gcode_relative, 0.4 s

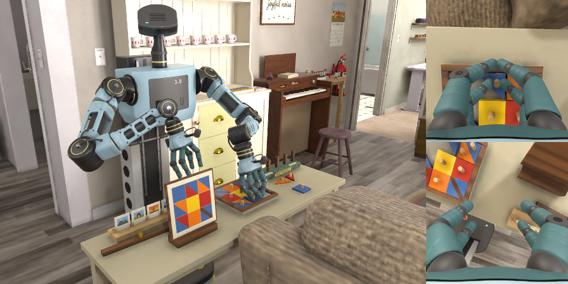R 407 -136 934, 33 14 -93, 38 -93 0, 69, tips 19 -43 131, 19 43 131, -19 43 131, -19 -43 131. L 558 46 833, 41 0 -91, 0 -100 0, 0, tips 19 6 130, 19 -7 130, -19 -12 131, -19 12 131. Base. Camera 1298 -841 1407, -70 64 -31, 68 74 0

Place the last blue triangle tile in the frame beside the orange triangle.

T1 G91 G1 X0.0 Y0.0 Z0.0 A0.0 B0.0 C0.0 S69.3
T2 G91 G1 X0.5 Y-2.5 Z-2.5 A0.0 B0.0 C0.0 S0.1
T2 M100 (thumb) 0.0 0.9 0.3
T2 M100 (index) 0.0 -1.1 0.6
